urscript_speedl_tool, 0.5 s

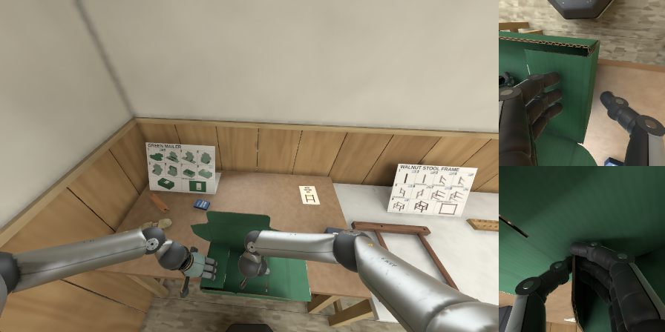R 47 858 275, 19 94 29, -83 -1 56, 0, tips 0 -16 145, 23 -5 141, 0 0 145, -23 1 146. L -178 789 230, 25 96 10, -97 23 11, 49, tips 0 33 144, 23 -35 146, 0 -33 146, -23 -33 146. Base. Head 0 43. Camera 1661, 0 68 73, 100 0 0

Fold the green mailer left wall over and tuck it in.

speedl(in_tool([0.000, 0.000, 0.000, 0.00, 0.00, 0.00]), a=5) # right
rq_move(255) # right
set_thumb([0.000, 0.000, 0.000]) # right
set_index([0.000, 0.000, 0.000]) # right
set_middle([0.000, 0.000, 0.000]) # right
set_ring([0.000, 0.000, 0.000]) # right
speedl(in_tool([0.001, -0.019, 0.004, 0.00, 0.00, 0.00]), a=5) # left
rq_move(143) # left
set_thumb([0.000, 0.027, 0.006]) # left
set_index([0.000, -0.008, 0.002]) # left
set_middle([0.000, -0.015, 0.002]) # left
set_ring([0.000, -0.017, 0.002]) # left
set_base([0.000, 0.000, 0.000])
set_head([0.00, 0.00])
